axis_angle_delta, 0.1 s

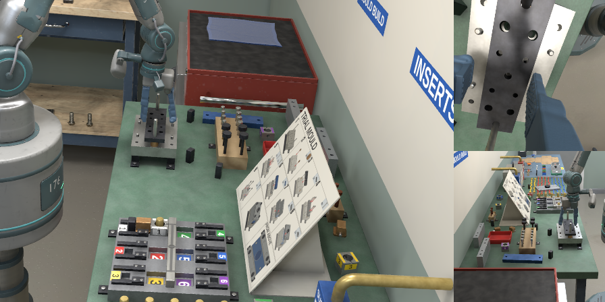R 324 289 106, -7 -1 -100, -98 -21 7, 65. Base. Camera 741 -1396 967, -9 87 -48, 98 16 11

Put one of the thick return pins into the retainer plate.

position: 3.0 1.6 1.7; rotation: 0.07 -1.00 0.00 0.6; gripper: 2.5
base: 0.0 0.0 0.0
